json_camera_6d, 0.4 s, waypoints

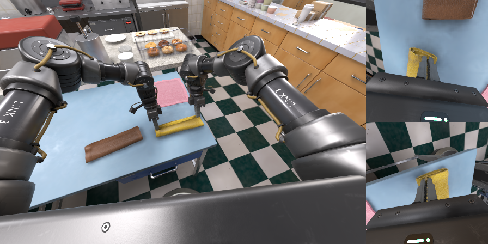R 84 -42 707, 11 81 57, 30 52 -80, 4. L -142 25 658, 11 82 57, -30 -52 80, 4. Base. Head -6 54. Camera 1420, 0 -58 -81
{"right": {"position": [0.084, -0.042, 0.707], "rotation": [0.948, -0.256, 0.190, 0.300, 0.521, -0.799], "gripper": 0.004}, "left": {"position": [-0.142, 0.025, 0.658], "rotation": [-0.949, 0.256, -0.187, -0.298, -0.519, 0.801], "gripper": 0.004}, "base": [0.000, 0.000, 0.000], "head": [-0.099, 0.948]}

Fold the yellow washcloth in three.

{"right": {"position": [0.084, -0.042, 0.707], "rotation": [0.948, -0.259, 0.186, 0.300, 0.524, -0.797], "gripper": 0.018}, "left": {"position": [-0.142, 0.026, 0.659], "rotation": [-0.949, 0.254, -0.189, -0.300, -0.534, 0.791], "gripper": 0.018}, "base": [0.000, 0.000, 0.000], "head": [-0.100, 0.947]}
